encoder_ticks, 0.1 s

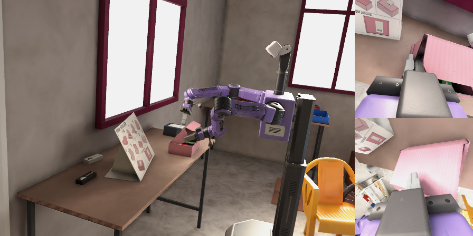R joints 96 20 77 62 -34 -74 55, 625 -13 188, 2 51 -86, -1 -86 -51, 0. L joints 100 29 49 116 -143 -88 153, 568 110 119, 91 3 -42, 7 -100 7, 6. Torso joints 726. Base. Camera 128 2058 731, 25 -94 -23, -96 -27 9
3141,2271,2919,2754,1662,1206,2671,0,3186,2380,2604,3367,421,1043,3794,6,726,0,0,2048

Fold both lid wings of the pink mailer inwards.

3120,2253,2923,2739,1668,1232,2651,0,3185,2378,2605,3365,423,1043,3794,6,726,0,0,2048
